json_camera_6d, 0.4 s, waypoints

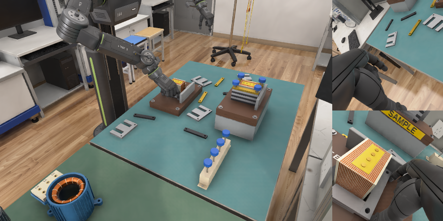R 21 -66 1073, 12 71 69, 85 28 -44, 47, tips 12 -1 105, 12 80 105, 5 37 62, -8 34 55, -18 33 50. L 229 -477 1396, 3 81 59, -60 -45 66, 47, tips 12 2 104, 13 -79 106, 5 -36 62, -8 -33 55, -18 -32 50. Base. Camera 617, -3 -81 -58
{"right": {"position": [0.021, -0.066, 1.073], "rotation": [0.512, -0.646, 0.567, 0.850, 0.285, -0.443], "gripper": 0.047, "thumb": [0.012, -0.001, 0.105], "index": [0.012, 0.080, 0.105], "middle": [0.005, 0.037, 0.062], "ring": [-0.008, 0.034, 0.055], "little": [-0.018, 0.033, 0.050]}, "left": {"position": [0.229, -0.477, 1.396], "rotation": [-0.798, 0.374, -0.473, -0.602, -0.453, 0.658], "gripper": 0.047, "thumb": [0.012, 0.002, 0.104], "index": [0.013, -0.079, 0.106], "middle": [0.005, -0.036, 0.062], "ring": [-0.008, -0.033, 0.055], "little": [-0.018, -0.032, 0.050]}, "base": [0.000, 0.000, 0.000]}

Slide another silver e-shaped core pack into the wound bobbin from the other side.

{"right": {"position": [0.023, -0.068, 1.075], "rotation": [0.512, -0.646, 0.566, 0.850, 0.285, -0.443], "gripper": 0.046, "thumb": [0.013, -0.001, 0.105], "index": [0.013, 0.080, 0.105], "middle": [0.005, 0.037, 0.061], "ring": [-0.008, 0.033, 0.055], "little": [-0.018, 0.033, 0.050]}, "left": {"position": [0.228, -0.477, 1.396], "rotation": [-0.794, 0.376, -0.478, -0.607, -0.448, 0.656], "gripper": 0.047, "thumb": [0.012, 0.001, 0.104], "index": [0.013, -0.079, 0.106], "middle": [0.005, -0.036, 0.062], "ring": [-0.008, -0.034, 0.055], "little": [-0.018, -0.033, 0.050]}, "base": [0.000, 0.001, 0.000]}
